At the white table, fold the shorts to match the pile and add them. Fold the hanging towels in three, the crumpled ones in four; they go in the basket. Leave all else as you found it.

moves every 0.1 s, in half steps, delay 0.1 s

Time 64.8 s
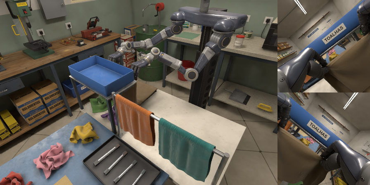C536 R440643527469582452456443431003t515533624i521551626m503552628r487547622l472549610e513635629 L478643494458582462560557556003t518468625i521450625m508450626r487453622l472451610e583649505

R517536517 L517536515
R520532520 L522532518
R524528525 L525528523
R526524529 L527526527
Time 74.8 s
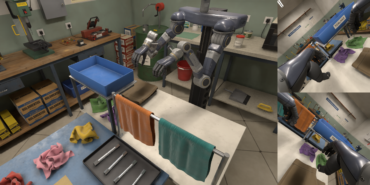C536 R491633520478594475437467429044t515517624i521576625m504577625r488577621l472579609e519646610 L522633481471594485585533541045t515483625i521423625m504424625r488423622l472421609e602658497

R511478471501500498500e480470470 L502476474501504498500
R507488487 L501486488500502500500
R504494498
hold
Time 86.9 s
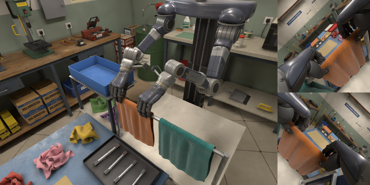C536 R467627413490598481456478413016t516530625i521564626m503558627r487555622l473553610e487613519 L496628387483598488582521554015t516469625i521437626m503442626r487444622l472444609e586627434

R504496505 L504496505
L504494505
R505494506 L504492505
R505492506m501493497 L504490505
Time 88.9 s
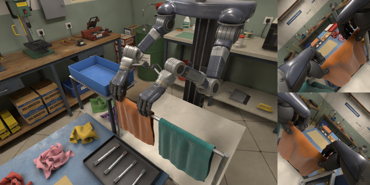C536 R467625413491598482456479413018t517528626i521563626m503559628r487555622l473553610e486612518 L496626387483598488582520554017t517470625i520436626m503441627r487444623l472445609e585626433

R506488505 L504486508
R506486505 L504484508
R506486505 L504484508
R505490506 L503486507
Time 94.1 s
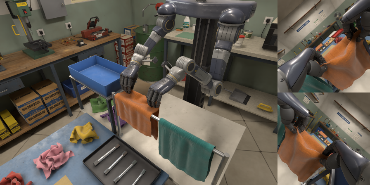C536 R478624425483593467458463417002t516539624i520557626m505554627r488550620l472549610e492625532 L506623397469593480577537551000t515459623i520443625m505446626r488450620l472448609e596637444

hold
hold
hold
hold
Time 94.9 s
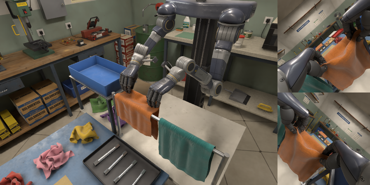C536 R478623425483593467458463417004t516539623i520559625m504557626r487557622l470556611e492625532 L506623397469593480578537551000t515459623i520443625m505446626r488450620l472448609e596637444

R502494504503500500500t499473501i501522500m500519499
R500494503t499486500i500512500m500509498r500511499
R502488501503500500500i500505500m500503499l501505499
R501482498504500498500
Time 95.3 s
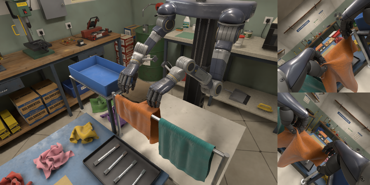C536 R478622426484593468458464417054t515512624i521581626m504581625r487579622l472582609e491625531 L506623397469593480577537551000t515459623i520443625m505446626r488450620l472448609e596637444

R498478496505500496500
R493478493508500496500
R489486487508500496500
R484494481507500497500
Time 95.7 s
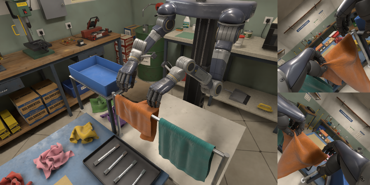C536 R476618424486595473457469415055t515512624i521581626m504582625r487581621l472584609e488620527 L506623397469593479577537551000t515459623i520443625m505446626r488450620l472448609e596637444

R480498476504500498500
R477498474504500498500
R479498475504500498500e488470476
R480498476504500498500
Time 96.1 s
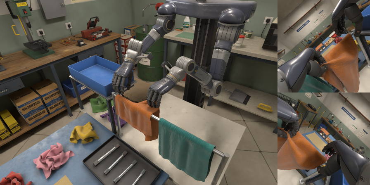C536 R472618419488597477457474414055t515512624i521581626m504582625r487581621l472584609e486615522 L506623397469593480577537551000t515459623i520443625m505446626r488450620l472448609e596637445

R484506481504500498500
R488514486504500498500
R491516491504500498500
R496514495
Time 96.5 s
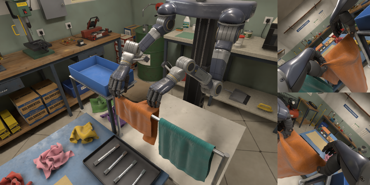C536 R468620415490598480456478413055t515512624i521581626m504582625r487581621l472584609e485611518 L506623397469593480577537551000t515459623i520443625m505446626r488450620l472448609e596637445

R498508499
hold
hold
hold
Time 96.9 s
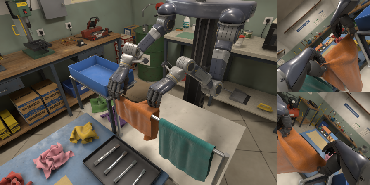C536 R467622414491598481456479413055t515512624i521581626m504582625r487581621l472584609e485611518 L506623397469593480578537551000t515459623i520443625m505446626r488450620l472448609e596637445

hold
hold
hold
hold
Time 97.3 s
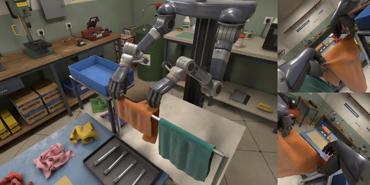C536 R467622414491598481456479413055t515512624i521581626m504582625r487581621l472584609e485611518 L506623397469593480578537551000t515459623i520443625m505446626r488450620l472448609e596637445

hold
hold
hold
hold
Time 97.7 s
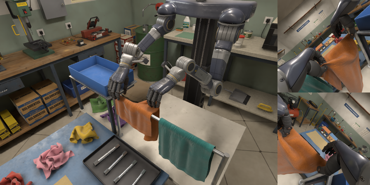C536 R467622414491598481456479413055t515512624i521581626m504582625r487581621l472584609e485611518 L506623397469593480578537551000t515459623i520443625m505446626r488450620l472448609e596637445

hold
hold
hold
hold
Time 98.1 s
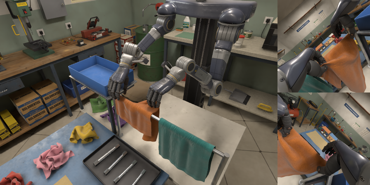C536 R467622414491598481456479413055t515512624i521581626m504582625r487581621l472584609e485611518 L506623397469593480578537551000t515459623i520443625m505446626r488450620l472448609e596637445

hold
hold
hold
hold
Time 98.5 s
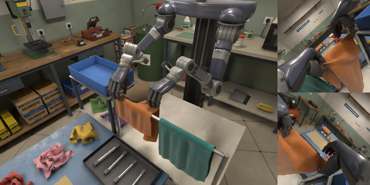C536 R467622414491598481456479413055t515512624i521581626m504582625r487581621l472584609e485611518 L506623397469593480578537551000t515459623i520443625m505446626r488450620l472448609e596637445

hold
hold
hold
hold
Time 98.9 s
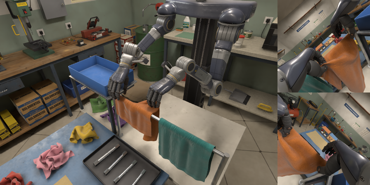C536 R467622414491598481456479413055t515512624i521581626m504582625r487581621l472584609e485611518 L506623397469593480578537551000t515459623i520443625m505446626r488450620l472448609e596637445

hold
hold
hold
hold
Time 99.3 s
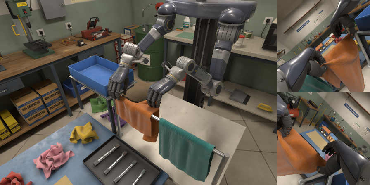C536 R467622414491598481456479413055t515512624i521581626m504582625r487581621l472584609e485611518 L506623397469593480578537551000t515459623i520443625m505446626r488450620l472448609e596637445

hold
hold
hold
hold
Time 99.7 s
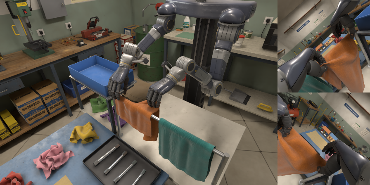C536 R467622414491598481456479413055t515512624i521581626m504582625r487581621l472584609e485611518 L506623397469593480578537551000t515459623i520443625m505446626r488450620l472448609e596637445

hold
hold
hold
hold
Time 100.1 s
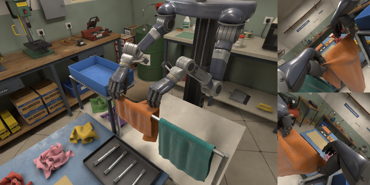C536 R467622414491598481456479413055t515512624i521581626m504582625r487581621l472584609e485611518 L506623397469593480578537551000t515459623i520443625m505446626r488450620l472448609e596637445

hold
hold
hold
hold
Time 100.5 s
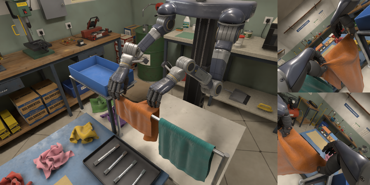C536 R467622414491598481456479413055t515512624i521581626m504582625r487581621l472584609e485611518 L506623397469593480578537551000t515459623i520443625m505446626r488450620l472448609e596637445

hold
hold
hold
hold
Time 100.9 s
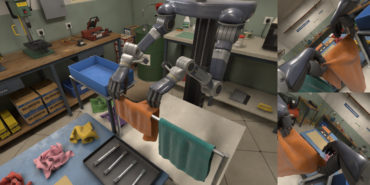C536 R467622414491598481456479413055t515512624i521581626m504582625r487581621l472584609e485611518 L506623397469593480578537551000t515459623i520443625m505446626r488450620l472448609e596637445

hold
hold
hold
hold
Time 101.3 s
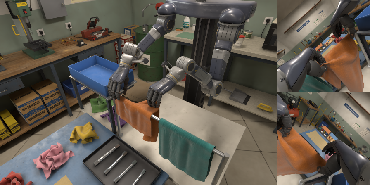C536 R467622414491598481456479413055t515512624i521581626m504582625r487581621l472584609e485611518 L506623397469593480578537551000t515459623i520443625m505446626r488450620l472448609e596637445

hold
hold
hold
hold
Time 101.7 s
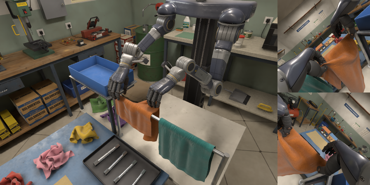C536 R467622414491598481456479413055t515512624i521581626m504582625r487581621l472584609e485611518 L506623397469593480578537551000t515459623i520443625m505446626r488450620l472448609e596637445

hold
R502502501
R502506501
R503512500
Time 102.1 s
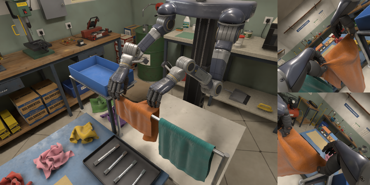C536 R467622414491598481456479413055t515512624i521581626m504582625r487581621l472584609e485611518 L506623397469593480578537551000t515459623i520443625m505446626r488450620l472448609e596637445

R501514498
R501516498
R502516501
R502512501
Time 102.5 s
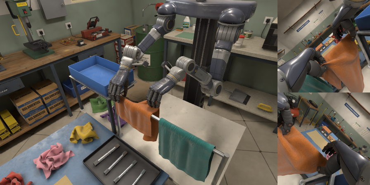C536 R467626413491598481456479413055t515512624i521581626m504582625r487581621l472584609e486612518 L506623397469593480578537551000t515459623i520443625m505446626r488450620l472448609e596637445

R502508501
hold
hold
hold
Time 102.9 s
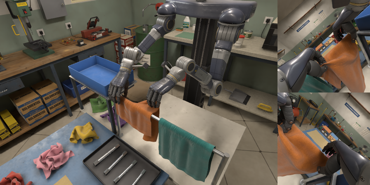C536 R467627413491598481456479413055t515512624i521581626m504582625r487581621l472584609e486613519 L506623397469593480578537551000t515459623i520443625m505446626r488450620l472448609e596637445

Rt500507500i500495500m500495500r500495500l500494500
R500498503
Ri500495500m500495500r500495500l500494500
Rt500504500i500494500m500495500r500495500l500494500
Rt500504500i500494500m500495500r500495500l500494500
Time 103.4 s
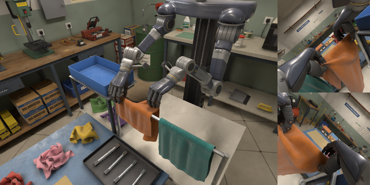C536 R467627413491598481456479413043t515518624i521576626m504576625r487576621l472577609e486613519 L506623397469593480578537551000t515459623i520443625m505446626r488450620l472448609e596637445

Ri500494500m500495500r500495500l500494500
Rt500504500i500494500m500495500r500495500l500495500
Rt500504500i500494500m500495500r500495500l500495500
Rt500504500i500494500m500495500r500495500l500495500
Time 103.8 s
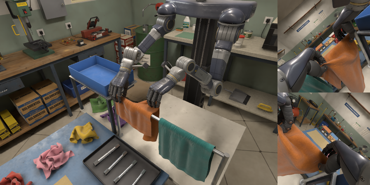C536 R467627413491598481456479413031t515523624i521568626m504570625r487569621l472570609e486613519 L506623397469593480577537551000t515459623i520443625m505446626r488450620l472448609e596637445

Rt500504500i500493500m500495500r500495500l500495500
Rt500505500i500492499m500495500r500495500l500495500
Rt500505500i500491499m500495500r500495500l500495500
Rt500505500i500496499m500495500r500495500l500495500
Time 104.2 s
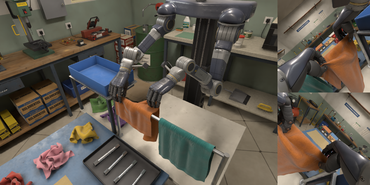C536 R467627413491598481456478413022t515527625i521564627m504563626r487563621l472563609e486613519 L505624397469593480578537551000t515459623i520443625m505446626r488450620l472448609e596637445

Rt500506500m500494500r500495500l501495500
Rt500507499m500494499r500495500l501495500
Rt500503499m500493499r500495500l500495500
Rt500506498i500493498m500497498r500495500l500498500
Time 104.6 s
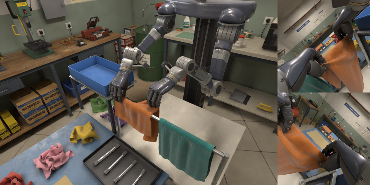C536 R467627413490598481456478413020t515528625i521565627m504561627r487558622l473557609e486613519 L506623397469593480578537551000t515459623i520443625m505446626r488450620l472448609e596637445

Rt500511498i500491498m501496498
Rt501516496i499489497m501495497
Rt501516496r501496498
hold
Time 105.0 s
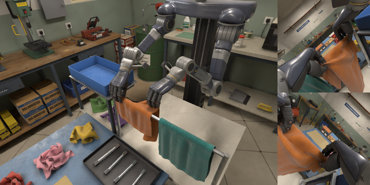C536 R467627413490598481456478413018t516529625i521564627m504560626r487557623l473555609e486613519 L506623397469593480578537551000t515459623i520443625m505446626r488450620l472448609e596637445

hold
Rr500496498
hold
Lt502485493i501508497m499503497r500495501l499495501
Rr501497499 L502496504t500506500i501492500m499488499r499483503l498482502
Lt500525502i501479501m500478500r500472502l500473501
